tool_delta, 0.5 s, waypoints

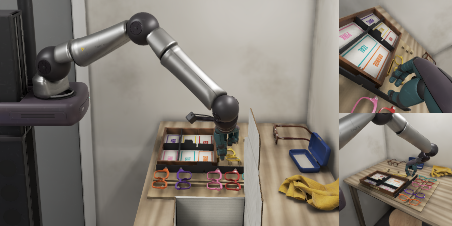R 164 656 1594, 6 99 10, 8 -11 99, 14, tips 15 32 124, 24 61 125, 6 61 125, -10 40 66, -22 40 59. Base. Camera 731, 0 31 95, 100 1 0

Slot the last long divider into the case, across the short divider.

R494489536502499497501t500499500i501500500m500499500r500500500l500500500 B500500500
